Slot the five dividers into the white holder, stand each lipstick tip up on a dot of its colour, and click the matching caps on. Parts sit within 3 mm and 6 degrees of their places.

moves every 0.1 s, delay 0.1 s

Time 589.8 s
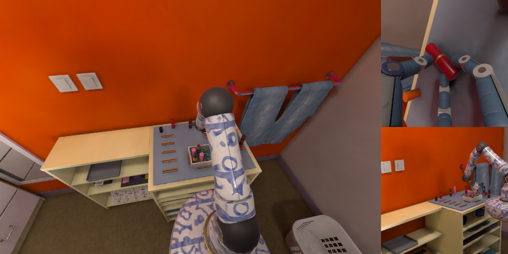C547 R556667370574567493433574504030t500472646i518509650m482510650e514556329

R500495500
R500490500
R500484500
R500479500
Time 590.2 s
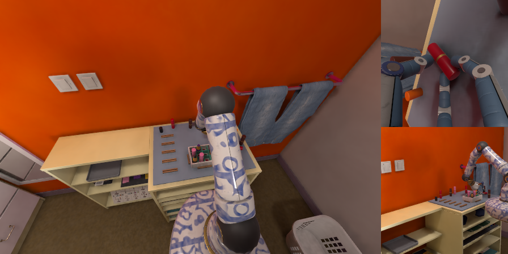C547 R556664370574567493433574504030t500472646i517510651m482511651e515554327

R500472500
R500467499
R500471500
R501478500
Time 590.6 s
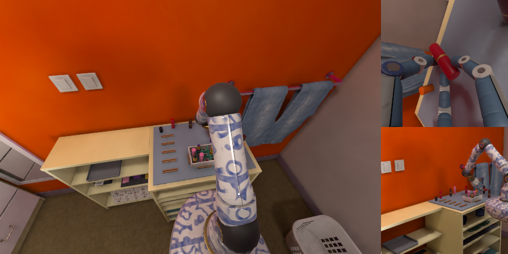C547 R556654370573568493433574504030t500472646i517510651m482511651e516549322

R500489500
R500496500
hold
hold
